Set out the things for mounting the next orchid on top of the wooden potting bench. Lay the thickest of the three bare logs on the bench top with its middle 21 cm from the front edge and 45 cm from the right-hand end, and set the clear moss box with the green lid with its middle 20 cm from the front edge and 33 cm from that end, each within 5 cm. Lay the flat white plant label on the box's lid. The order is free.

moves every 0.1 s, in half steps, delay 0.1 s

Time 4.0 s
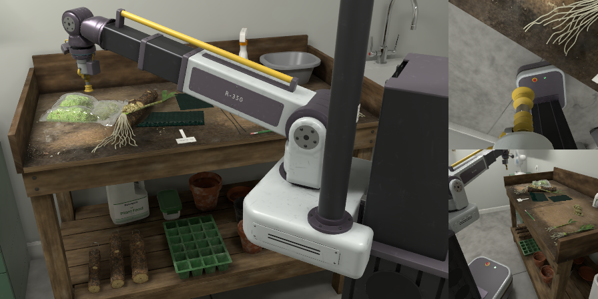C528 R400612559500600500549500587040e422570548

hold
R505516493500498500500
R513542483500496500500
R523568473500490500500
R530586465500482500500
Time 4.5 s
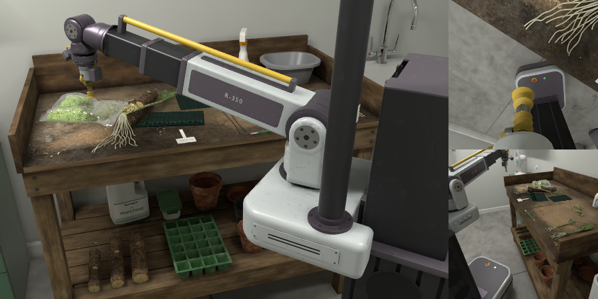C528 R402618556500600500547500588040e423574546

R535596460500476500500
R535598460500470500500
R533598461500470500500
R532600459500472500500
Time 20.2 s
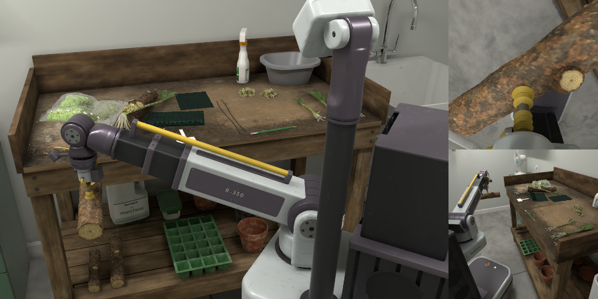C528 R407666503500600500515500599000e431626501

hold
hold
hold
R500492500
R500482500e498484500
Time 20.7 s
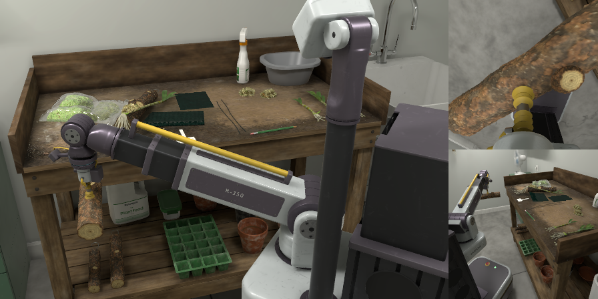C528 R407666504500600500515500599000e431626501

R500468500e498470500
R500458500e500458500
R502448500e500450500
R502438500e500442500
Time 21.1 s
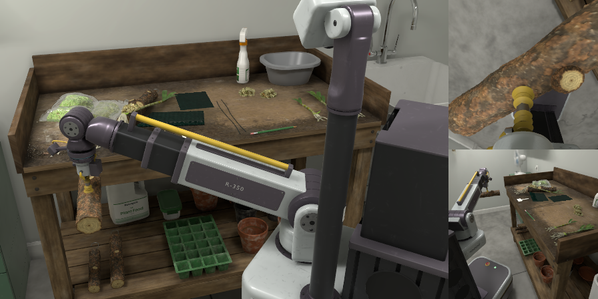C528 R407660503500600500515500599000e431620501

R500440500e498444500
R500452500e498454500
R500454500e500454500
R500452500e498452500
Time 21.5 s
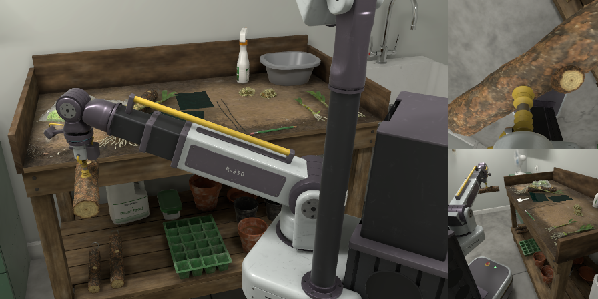C528 R407649503500600500515500599000e431608501

R500452500e498452500
R500454500e500454500
R500452500e498452500
R500454500e500454500
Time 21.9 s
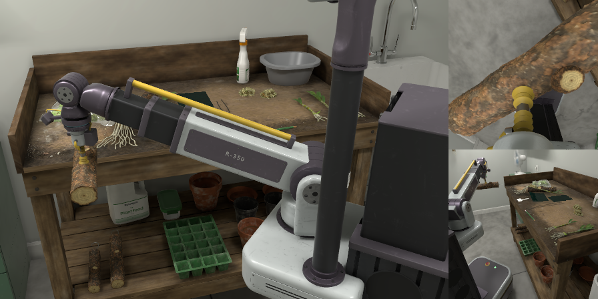C528 R407639503500600500515500599000e431599501

R500462500e500462500
R500476500e502474500
Re500488502
hold
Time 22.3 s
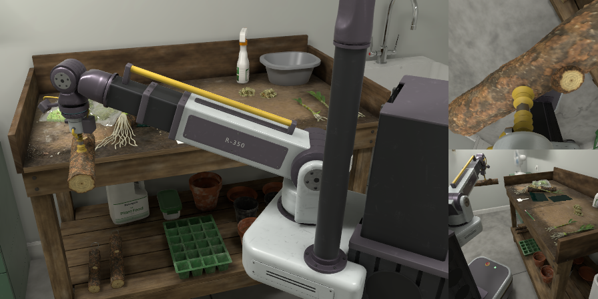C528 R407631503500600500515500599000e431591500

hold
hold
hold
R508494519
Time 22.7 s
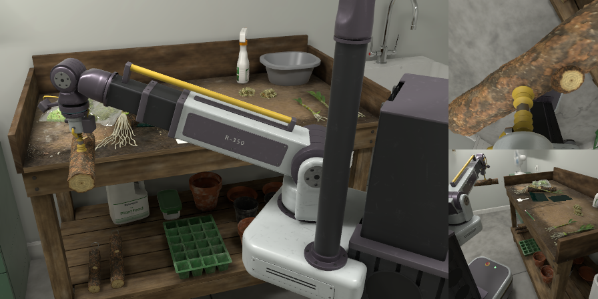C528 R407631503500600500515500599000e431591501

R514494540
R524494567
R531496584
R536494597
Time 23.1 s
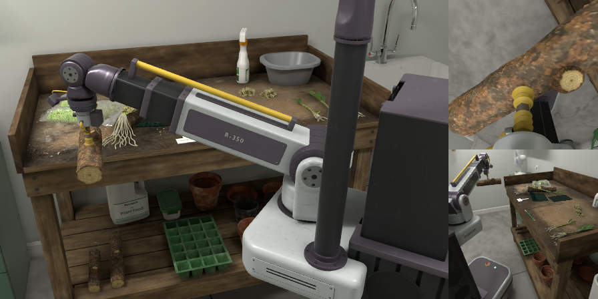C528 R411631514500600500515500599000e433590507

R536494599
R537494601
R537492601
R537492601
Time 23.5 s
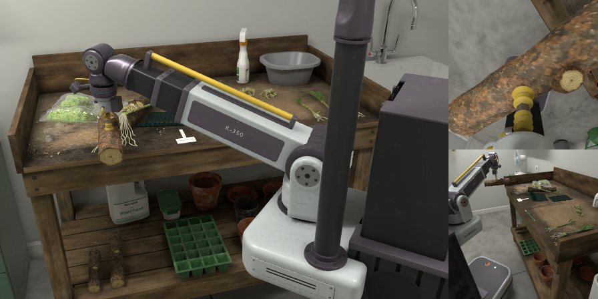C528 R419630536500600500515500599000e440590525

R537492601
R538492598
R542492598
R544492599
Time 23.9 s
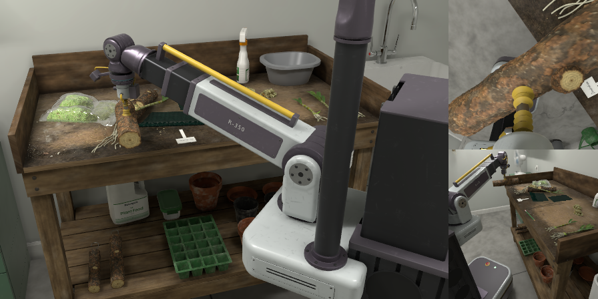C528 R427629557500600500515500599000e447589543

R546490599
R552490596
R557492591
R562494585
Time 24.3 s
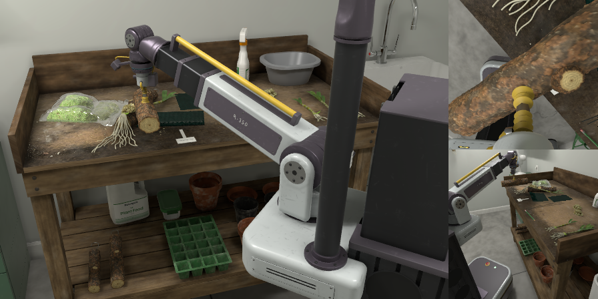C528 R438628579500600500515500599000e455588561

R567496580
R575496577
R579498570
R583500567
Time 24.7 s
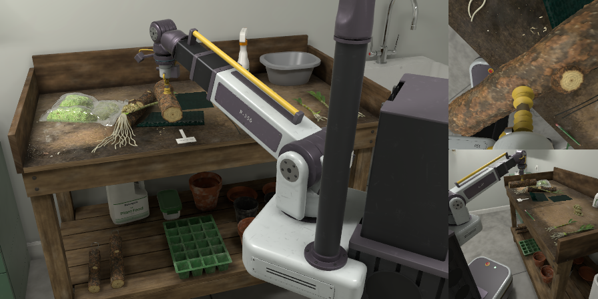C528 R453627596500600500515500599000e467587577

R584502563
R588506562
R590508559
R587510558
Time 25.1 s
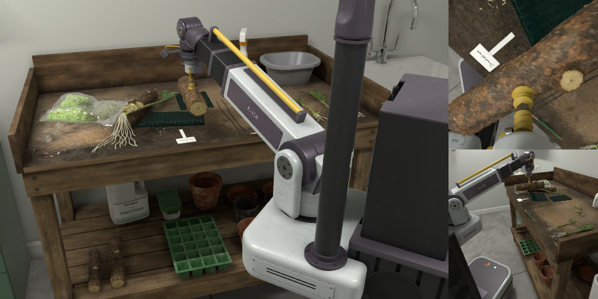C528 R472629610500600500515500599000e483588588

R587512556
R589514556
R591516555
R588518554
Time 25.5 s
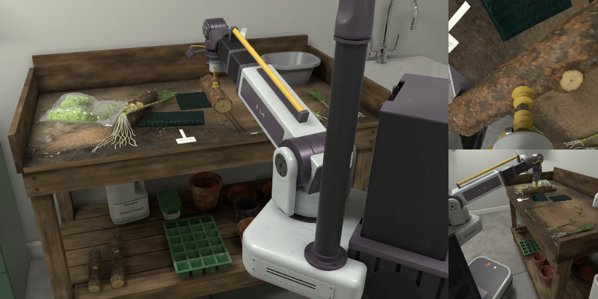C528 R491632622500600500515500599000e499591599

R588520554
R586528552
R581534549
R567544540
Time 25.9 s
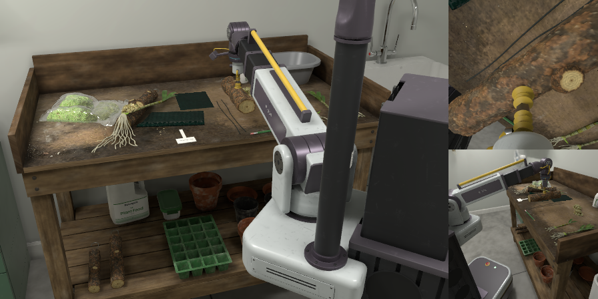C528 R511638634500600500515500599000e515595609

R549552529
R526550515
R507540505
R500528498
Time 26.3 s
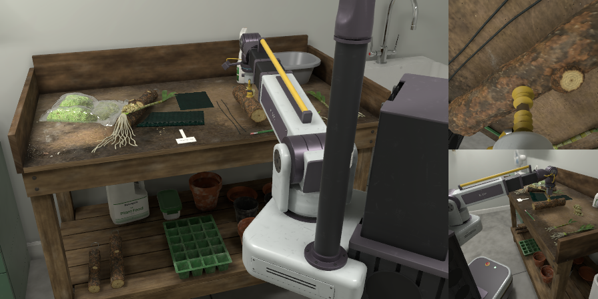C528 R519649639500600500515500599000e524604615

R500516498
R500508500
hold
hold
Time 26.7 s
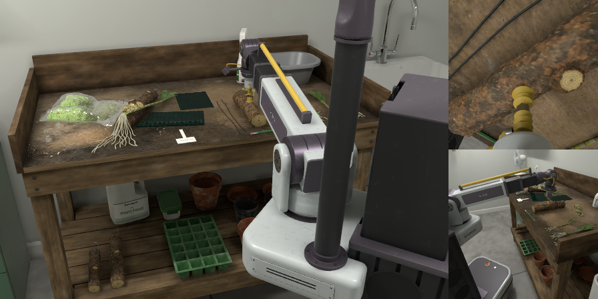C528 R519653639500600500515500599000e524608615

R500500500500500500530
hold
hold
hold
hold
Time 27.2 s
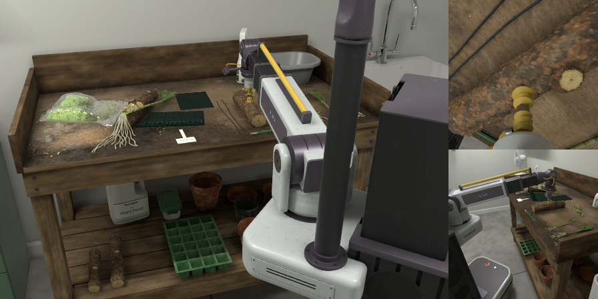C528 R519653639500600500515500599040e524609615

hold
R500496500
R500474500
R497450496
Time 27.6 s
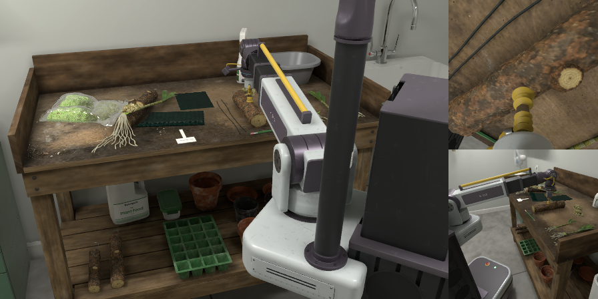C528 R519653639500600500515500599040e524608615

R486440480
R470444461500502500500
R449468439500506500500
R436492423500508500500
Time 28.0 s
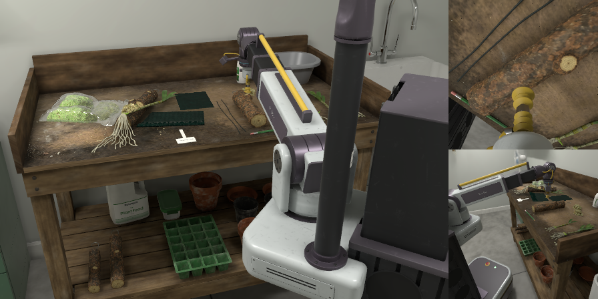C528 R516641635500600500516500599040e521599611

R430510416500508500500
R430518416500510500500
R430522418498512500500
R428524417498512502500
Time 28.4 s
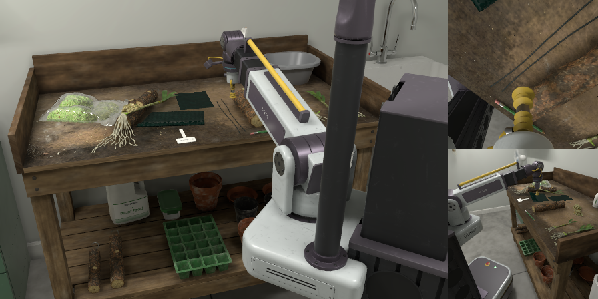C528 R502642618501600501522499598040e510600595

R428526419500512502500
R428524419500512500500
R428524419500514500500
R428524419498514500500
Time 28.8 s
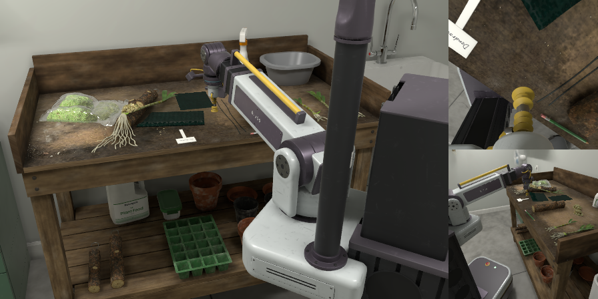C528 R486647600501600500531499595040e498605579

R433524420498512502500
R430522418500512502500
R430522416500512500500
R430524418498512500500
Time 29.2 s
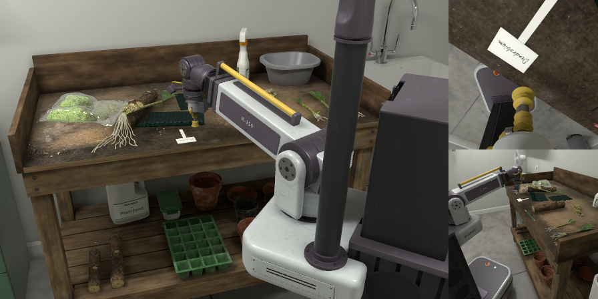C528 R471653582500600501540499592040e486609563

R432528418498510502500
R432532418500508502500
R432534418500506500500
R437534419498504500500
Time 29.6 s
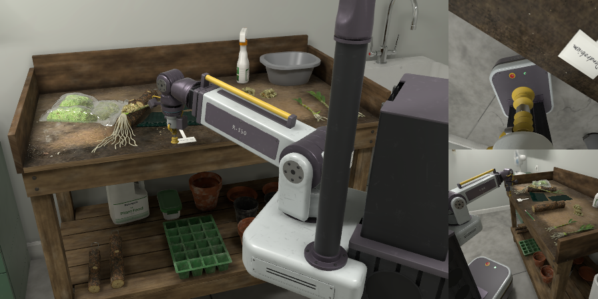C528 R456659564500600501547499588040e475614548

R449530431498504502500
R461526447
R478514470
hold
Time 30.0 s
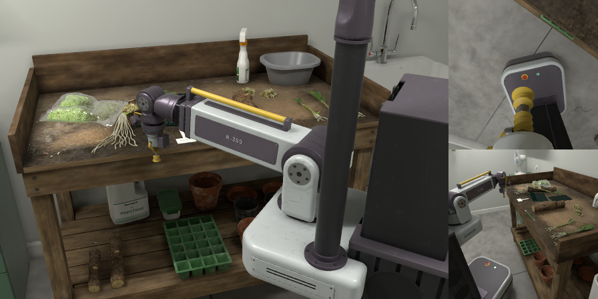C528 R444665549500600500550500587040e466619536

hold
hold
R500500500
R500504500e498506500
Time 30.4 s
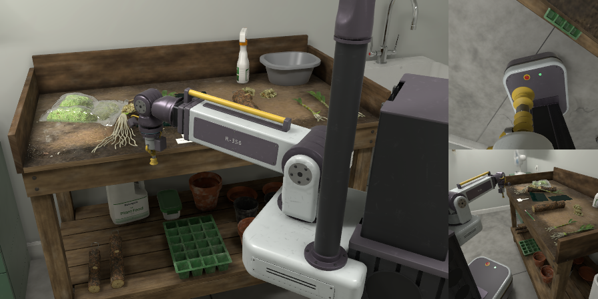C528 R444666548500600500550500587040e465620535

R500510500
R500518500e498518500
R500526500e498526500
R500532500e498534500
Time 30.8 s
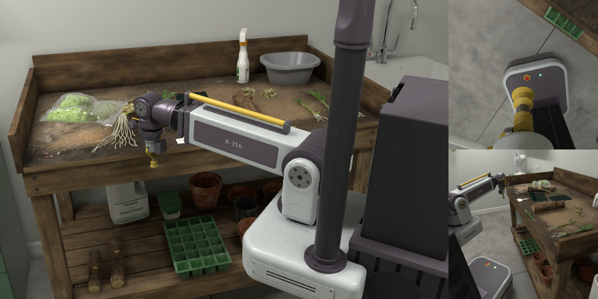C528 R444669548500600500550500587040e465622535

R500536500e498538500
R500544500e498544500
R500548500e498546500
R500540500e500540500
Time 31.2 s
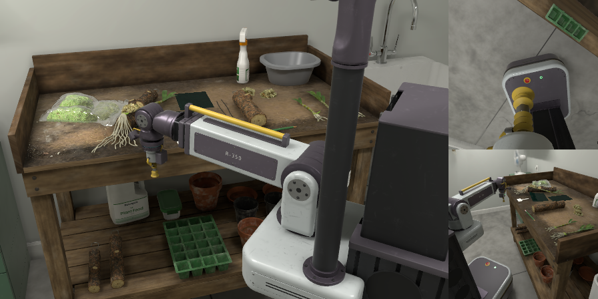C528 R443678548500600500550500587040e465630535

R500540500e498540500
R500536500e498536500
R500530500e498532502
R500534500e498536500
